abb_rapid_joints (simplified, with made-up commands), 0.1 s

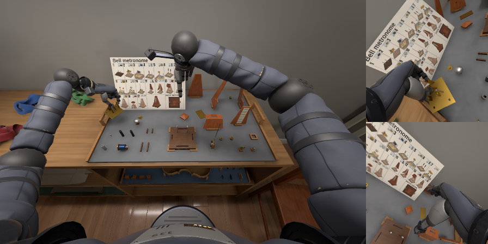R joints 87 13 -73 87 -129 93 -113, 607 11 1084, 0 0 -100, 100 0 0, 96, tips 15 -12 123, 21 106 124, 4 106 125, -13 107 122, -28 104 102. L joints 49 45 -26 74 70 -77 -30, 634 362 956, 1 1 -100, -80 60 0, 8, tips 15 -30 124, 15 -63 125, 7 -45 62, -10 -41 57, -22 -41 51. Torso joints 704. Base. Head 0 50. Camera 127 0 1411, 64 0 -77, 0 -100 0
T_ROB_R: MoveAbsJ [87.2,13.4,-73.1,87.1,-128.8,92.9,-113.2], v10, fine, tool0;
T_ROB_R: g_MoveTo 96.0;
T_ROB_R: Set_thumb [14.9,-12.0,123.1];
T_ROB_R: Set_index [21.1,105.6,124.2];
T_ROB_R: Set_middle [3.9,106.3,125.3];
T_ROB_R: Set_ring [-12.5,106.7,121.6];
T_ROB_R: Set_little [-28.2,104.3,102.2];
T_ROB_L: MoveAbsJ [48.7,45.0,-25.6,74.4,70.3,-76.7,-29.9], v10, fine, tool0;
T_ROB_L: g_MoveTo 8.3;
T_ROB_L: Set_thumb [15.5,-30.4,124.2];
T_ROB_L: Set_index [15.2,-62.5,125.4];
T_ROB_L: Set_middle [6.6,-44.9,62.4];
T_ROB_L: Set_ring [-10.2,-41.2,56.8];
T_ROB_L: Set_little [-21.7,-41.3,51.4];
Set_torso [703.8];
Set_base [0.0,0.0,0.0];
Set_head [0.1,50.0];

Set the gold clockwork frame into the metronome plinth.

T_ROB_L: MoveAbsJ [49.4,45.0,-25.6,74.3,70.4,-77.6,-29.6], v60, fine, tool0;
T_ROB_L: g_MoveTo 0.0;
T_ROB_L: Set_thumb [19.5,-65.1,109.2];
T_ROB_L: Set_index [21.8,-29.5,109.4];
T_ROB_L: Set_middle [6.6,-45.0,62.4];
T_ROB_L: Set_ring [-10.4,-41.4,56.7];
T_ROB_L: Set_little [-21.5,-41.7,50.9];
Set_base [-0.1,0.0,0.0];
Set_head [0.2,50.0];
